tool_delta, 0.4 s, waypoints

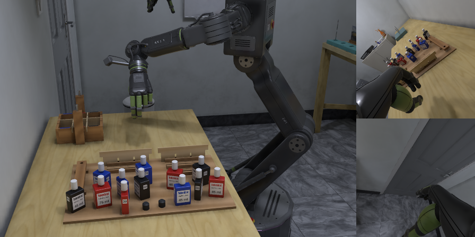R -79 226 1905, 0 100 0, -93 0 36, 96, tips 15 -12 123, 21 106 124, 4 106 125, -13 107 122, -28 104 102. L -141 494 1280, 2 100 -6, -13 7 99, 16, tips 15 -32 124, 24 -62 125, 6 -62 125, -10 -39 65, -22 -40 59. Base. Camera 611, 0 37 93, 100 0 0

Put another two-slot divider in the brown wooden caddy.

R500499500t500500500 L381403499500501498499t500500500i500500500m500500500r500499500l501501501 B500500500
